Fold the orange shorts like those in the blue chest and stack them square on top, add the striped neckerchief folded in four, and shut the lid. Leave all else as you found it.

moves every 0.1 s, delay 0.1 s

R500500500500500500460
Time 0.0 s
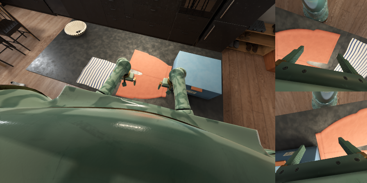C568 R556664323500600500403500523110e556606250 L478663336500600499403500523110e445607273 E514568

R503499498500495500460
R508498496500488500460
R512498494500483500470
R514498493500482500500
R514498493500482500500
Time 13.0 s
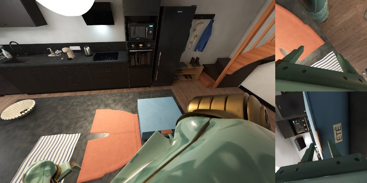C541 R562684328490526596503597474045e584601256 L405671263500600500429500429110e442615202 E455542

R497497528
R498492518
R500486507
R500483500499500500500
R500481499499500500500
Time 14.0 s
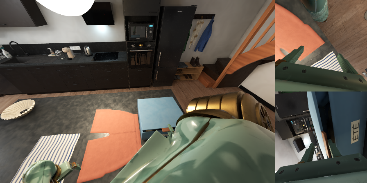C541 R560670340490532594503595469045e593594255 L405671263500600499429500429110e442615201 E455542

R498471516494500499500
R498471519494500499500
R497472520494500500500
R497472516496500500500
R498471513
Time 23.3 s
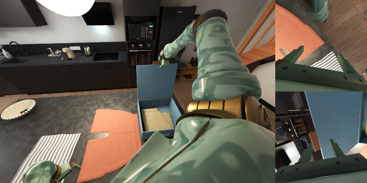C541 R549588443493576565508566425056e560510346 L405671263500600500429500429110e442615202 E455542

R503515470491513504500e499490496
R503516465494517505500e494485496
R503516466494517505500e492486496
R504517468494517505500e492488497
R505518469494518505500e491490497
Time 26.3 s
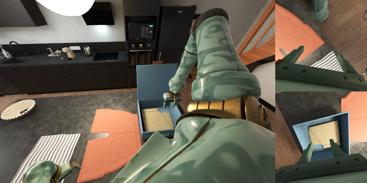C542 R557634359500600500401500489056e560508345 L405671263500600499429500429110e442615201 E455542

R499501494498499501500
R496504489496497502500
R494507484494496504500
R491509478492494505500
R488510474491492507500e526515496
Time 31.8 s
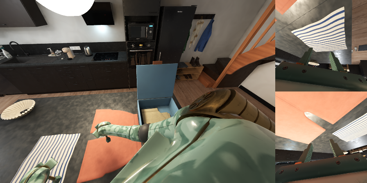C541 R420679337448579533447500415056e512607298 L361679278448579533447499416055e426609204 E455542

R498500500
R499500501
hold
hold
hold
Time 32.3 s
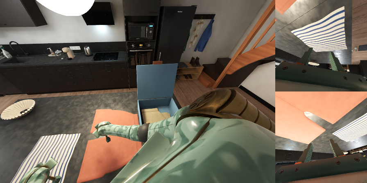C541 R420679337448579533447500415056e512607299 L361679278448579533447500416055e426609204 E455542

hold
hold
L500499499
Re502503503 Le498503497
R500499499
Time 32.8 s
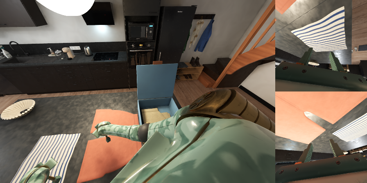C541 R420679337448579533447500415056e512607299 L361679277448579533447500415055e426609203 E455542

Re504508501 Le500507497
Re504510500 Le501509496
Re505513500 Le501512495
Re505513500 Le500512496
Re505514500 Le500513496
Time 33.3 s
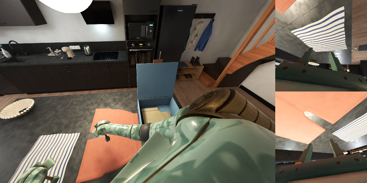C541 R420674337448579533447500415056e515608299 L361674277448579533446500416055e426610201 E455542

Re505515500 Le500514496
Re505516501 L500499500e501516496
R500499500e504517501 Le501517496
Re504519500 Le500518496
Re504520500 Le500519496
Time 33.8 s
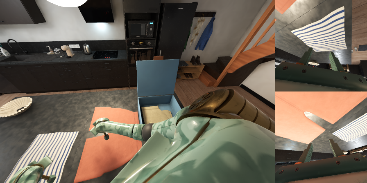C541 R420667337448579533447500415056e517608299 L361667277448579533447500416055e426609199 E455542

Re503521500 Le501520497
Re502521500 Le501521498
Re501521500 Le500521498
Re501521500 Le500521499
Re500521500 L500499500e500521500
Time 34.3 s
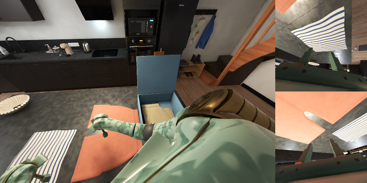C541 R420657336448579533447500415056e519608299 L361657277448579533446500416055e426609198 E455542

Re499521500 Le500521500
R499499500e498521500 Le500521501
Re498521500 Le500521502
Re497521500 Le500521503
Re497521500 Le499521503
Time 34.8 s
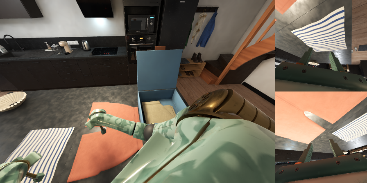C541 R420646336448579533447500415056e519608299 L361646277448579533447500416055e427609198 E455542

Re496521500 Le499521504
Re495521500 L500499500e499521504
Re495521499 Le499521505
Re494520499 Le499521506
Re494520500 Le499521507
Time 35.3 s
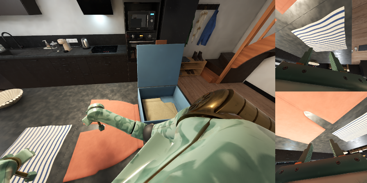C541 R421634336448579533447500415056e517608298 L361634277448579533447500416055e426609199 E455542

R500500500e493520500 Le499521508
Re492520499 Le499521508
Re491520499 Le499521509
Re490519499 Le499520510
Re490518499 Le499519510
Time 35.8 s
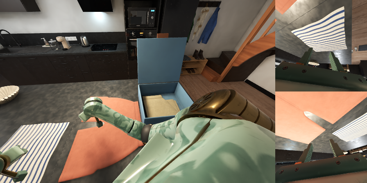C541 R421623335448579533447500415056e514607297 L362623276448579533446500416055e427608203 E455542

Re490518499 Le499519510
Re489518499 Le499519511
R500500500e488518499 Le499519512
Re488517499 Le499519513
Re489515499 Le499516512
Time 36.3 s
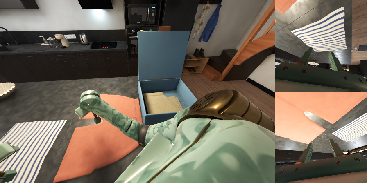C541 R422612334448579533447500415056e510606296 L363611275448579533447500415055e427607208 E455542

Re490512499 Le499513510
Re491510499 Le500511509
Re492509498 Le500510508
Re493507499 Le500508507
R500500500e494506499 L500500500e500507506
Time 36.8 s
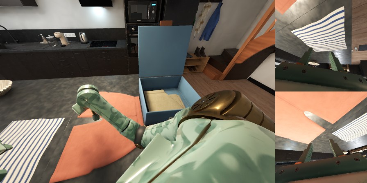C541 R423604333448579533447500415056e506605294 L364604274448579533447500416055e427606213 E455542

Re495505499 Le500506505
hold
R500501500e497503500 Le500504502
L501501500
R501501500
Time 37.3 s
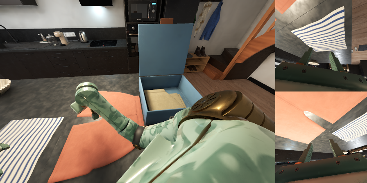C541 R423601333448579533447500415056e504604293 L364601274448579533447500415055e427606215 E455542

hold
hold
L500500499
B501501497
B502504489
B504508478
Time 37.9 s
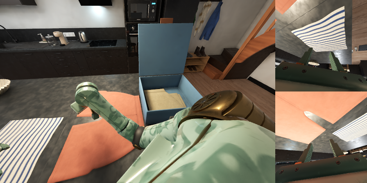C541 R424601333448579533447500415056e504604293 L364601274448579532447500415055e427606215 E455542

B507512467
B510515457
B511518448
B513521441
B515524434
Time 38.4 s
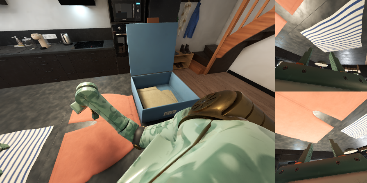C542 R424601333448579533447500415056e504604293 L364601274448579532447500415055e429606213 E455542

B516525428
B517526423
B518528420
B519529418
B519529417
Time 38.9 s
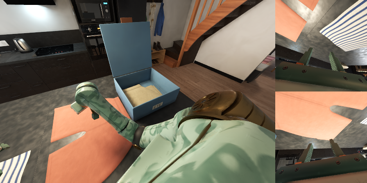C542 R424601333448579533447500415056e504604293 L364601274448579532447500415055e429606213 E455542

B519528419
B518527422
B517526424
B515524431
B514522437
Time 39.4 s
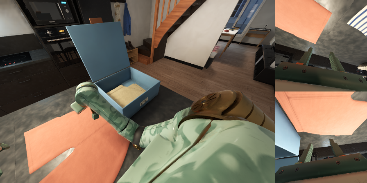C541 R424601333448579533447500415056e504604293 L364601274448579532447500415055e429606213 E455542

B512520445
B510517452
B508513462
B506510473
B504506483
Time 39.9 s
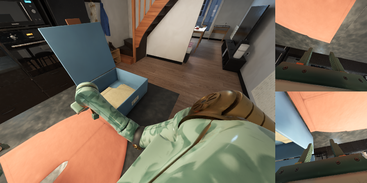C541 R424601333448579533447500415056e504604293 L365601274448579532447500415055e428606214 E455542

hold
hold
hold
hold
hold
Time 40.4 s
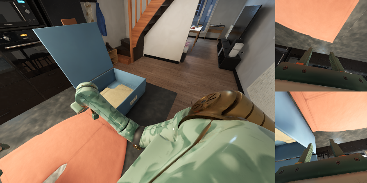C541 R424601333448579533447500415056e504604293 L364601274448579532447500415055e427606215 E455542

hold
hold
hold
E509501
E532504
E565509
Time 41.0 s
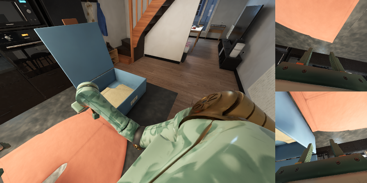C542 R425601334448579534445500416056e505604293 L365601276449579533445500416055e427606216 E456542

E599514
E625518
E638520
E636520
E618518
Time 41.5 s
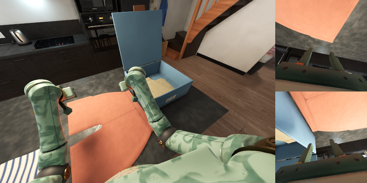C546 R492600359474579556409500458056e538603282 L410600342474579556409500458055e431604258 E488547

E588513
hold
hold
hold
hold
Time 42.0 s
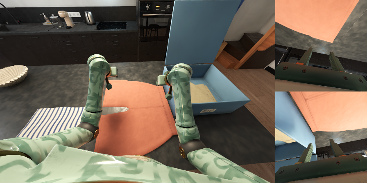C549 R539599355496579562400500494056e553602266 L457599368496579561400500494055e445603283 E510550

hold
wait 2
R498508510498500500500 L494508513497499500500
R497517521496500500500 L487517526495499500500
R496522527495499500500 L483521533494499499500
R496522527495499500500 L483522532494499499500
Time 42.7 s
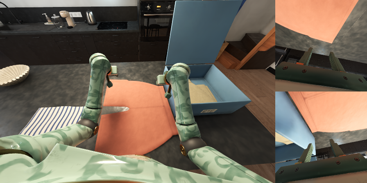C549 R539602359497580559400500495056e554600269 L455602374496581558400499494055e443601287 E510550

R496520525496499500500 L484520531494498499500
R496520525496499500500 L484520531494498500500
R496520526496500500500 L484520532494499500500
R496522526496500500500 L484522531494499500500
R497527522496499500500 L488527525496499499500
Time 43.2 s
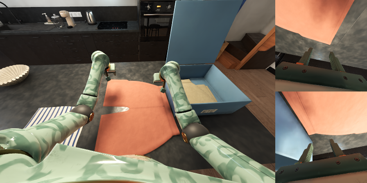C549 R537614373497585552400500494056e556592278 L446614390496588548400500492055e438592298 E510550

R500534517497499500500 L493533518497499499500
R501537514498500500500 L495537515498500500500
R502535513499500500500 L496535514499500500500
R501522509 L496522509
L498508503500500500500
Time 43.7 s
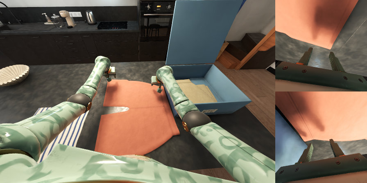C549 R537631382497588547400500493056e556583286 L443631401496591542400500491055e436583306 E510550

hold
R500499499500500500500
hold
hold
R500510500 L501511500
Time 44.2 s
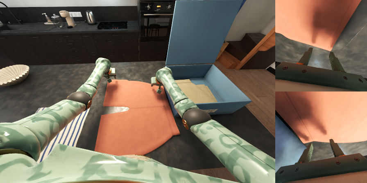C549 R537633383497588547400500493056e556582287 L442633402496591542400500491055e437582307 E510550

R501520501 L501520501
R501522501 L501521501
R500515501 L500515501
R499508499 L500508500
hold
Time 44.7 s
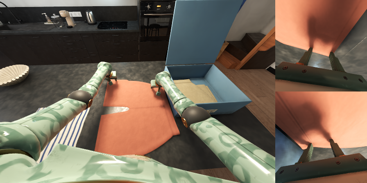C549 R537640384497588547400500493056e555580288 L443641402496591542400500491055e438580308 E510550

hold
hold
hold
R501505498 L500502500
R501504498 L500504500
L500504500
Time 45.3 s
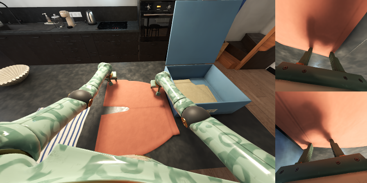C549 R537640384497588548400500493056e555580288 L443642402496591542400500491055e438580308 E510550

hold
R500504499
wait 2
R500504499499500500490 L500504500500500500490
R500504499499500500490 L500504500500500500490
R501504499499500500490 L500504500499500500490
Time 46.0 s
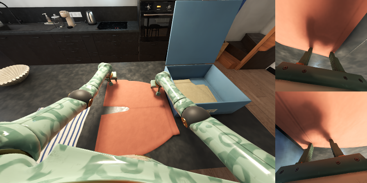C549 R537640384497588548400500493046e555580289 L443642403496590542400500491054e438580309 E510550

R501504499499500500490 L500504499499500500490
R501504499499500500490 L500504499500500500490
R501504499499500500490 L499504499500500500490
R501504499499500501490 L499504500499500500490
R500504499499500501490 L499504500499500500490
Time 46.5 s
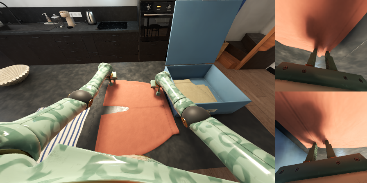C549 R537640384497588548400500493027e554580289 L443642403496590543400500491027e438581308 E510550

R500504499499500500490 L499504500499500500490
R501504499499500500491 L499504499500500500491
R501504499499500500492 L499504499500500500492
L498504499499500500495
L498504500499500500495
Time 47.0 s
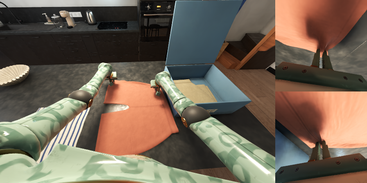C549 R536640384496588547400500493009e555580289 L443642403496590543400500491009e438581308 E510550

hold
hold
hold
L498504499499500501490
hold
hold
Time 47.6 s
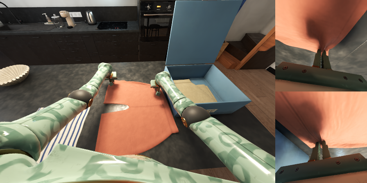C549 R536640384496588547400499493009e554580289 L443642403497590542400501491004e438580309 E510550

hold
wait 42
R500496498 L501492499
R498489498 L503482498
R498485498501501499495 L503476497502499500500
R498485497502500500500 L502476496503500500500
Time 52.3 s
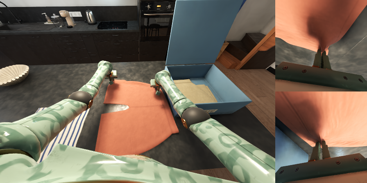C549 R536637383496588547400500493008e555581287 L444637402496591542400500491004e438581307 E510550

R499487496502500500500 L501478495504500501500
R500488497502500500500 L502479496504500501500
R500489497503500500500 L502478494504500500500e494509492
R500489496 L501477491503500500500
R500489496502500500500 L500476489504500500500
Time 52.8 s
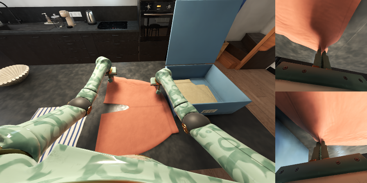C549 R535631382496586551400500493004e556586284 L445626399496587548400500491004e436587302 E510550

R500489495503500500500 L501476489504500501500
R500490495503500500500e506508494 L501477489504500501500
R500489495502500500500 L501476488504500500500
R500490495502500500500 L501476485504500500500
R500490494502500500500 L502475481504500500500
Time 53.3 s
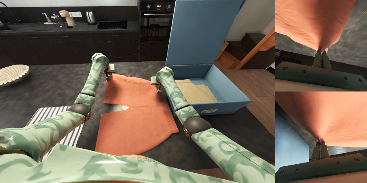C549 R535625379496584554400500493004e558589281 L445613393496584555400500491004e435592297 E510550

R500491494503500500500 L502475479504500501500
R501491493 L502475478503499501500
R500491494502500500500 L502475478503500500500
R500492494502500500500 L502476480503500500500
R500494496 L501485487502500500500
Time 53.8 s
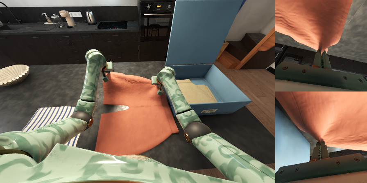C549 R535621376496582558400500493004e558593277 L446600382495580560400500491004e437597292 E510550

L500494495
R500500500
hold
hold
B499500500
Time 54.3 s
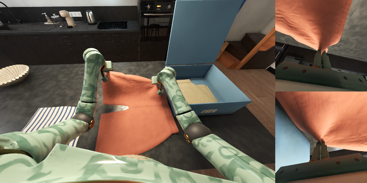C549 R535620376496581558400500493004e559594276 L447598380495579561400500491004e439598291 E510550

B491498500
B479495500
B466492501
L501496494 B455489501
B447487501
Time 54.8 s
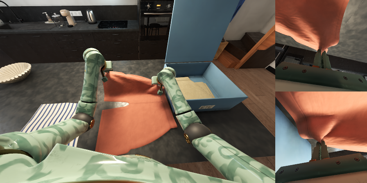C549 R535620376496581558400500493004e559593276 L447598380495579561400500491004e439598290 E510550

B441486501
B437485501
B437485500
B440486500
B446487501
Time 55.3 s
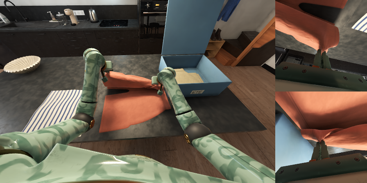C549 R535620376496581558400500493004e558594280 L447598380495579561400500491004e439599294 E510550

B455489501
B465492501
B478495500
B490497500
hold
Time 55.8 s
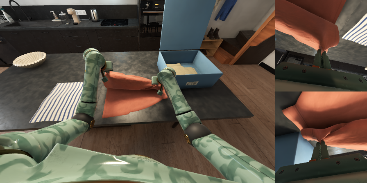C549 R535619376496581559400500493004e559594278 L447598380495579561400500491004e439599292 E510550

hold
hold
hold
hold
hold
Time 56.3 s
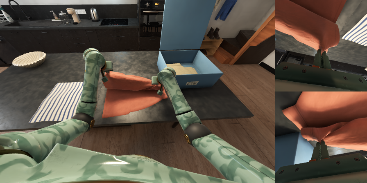C549 R535620376496581558400500493004e559594277 L447598380495579561400500491004e439598291 E510550

hold
hold
hold
hold
hold
hold
